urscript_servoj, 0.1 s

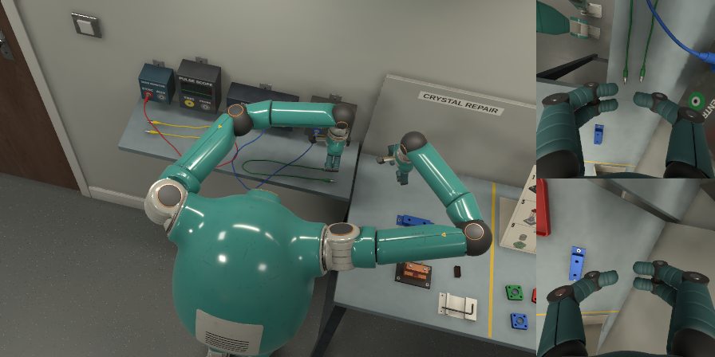R joints 68 103 -48 123 95 -76 18, 409 -374 145, 29 0 -96, 87 41 27, 18, tips 0 -18 130, 12 17 131, -12 17 130. L joints 105 6 -63 69 88 -99 -88, 396 -169 119, 0 0 -100, 99 14 0, 18, tips 0 18 130, 12 -17 131, -12 -17 131. Torso joints 477. Base. Camera -662 -122 1650, 52 7 -85, 23 -97 6
servoj([1.1817, 1.7997, -0.8448, 2.1471, 1.6661, -1.3250, 0.3147]) # right
rq_move(219) # right
set_thumb([0.000, -0.018, 0.130]) # right
set_index([0.012, 0.017, 0.131]) # right
set_middle([-0.012, 0.017, 0.130]) # right
servoj([1.8371, 0.0976, -1.0999, 1.1974, 1.5343, -1.7305, -1.5322]) # left
rq_move(218) # left
set_thumb([0.000, 0.018, 0.130]) # left
set_index([0.012, -0.017, 0.131]) # left
set_middle([-0.012, -0.017, 0.131]) # left
set_torso([0.477])
set_base([0.000, 0.000, 0.0000])

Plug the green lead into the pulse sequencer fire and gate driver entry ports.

servoj([1.1816, 1.8003, -0.8447, 2.1466, 1.6667, -1.3243, 0.3136]) # right
rq_move(218) # right
set_thumb([0.000, -0.018, 0.129]) # right
servoj([1.8281, 0.0962, -1.1109, 1.2141, 1.5187, -1.7188, -1.5196]) # left
rq_move(217) # left
set_thumb([0.000, 0.019, 0.130]) # left
set_index([0.012, -0.018, 0.131]) # left
set_middle([-0.012, -0.018, 0.131]) # left
